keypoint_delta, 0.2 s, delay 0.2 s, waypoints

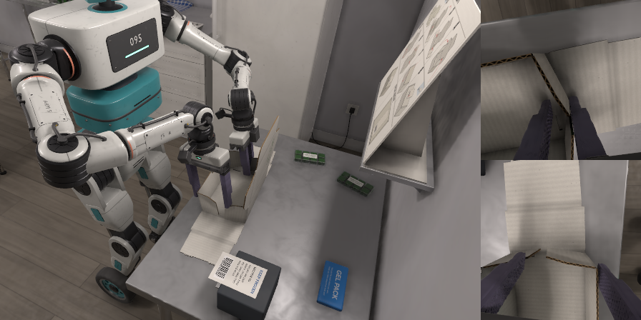R -46 673 638, 14 99 -9, -84 16 52, 97. L 65 723 823, 16 98 -7, 40 0 92, 24. Base. Camera 741, 3 64 77, 100 -5 0

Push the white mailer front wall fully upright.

R500502499493502502501498498 L500500497498500503502500501 B500500500
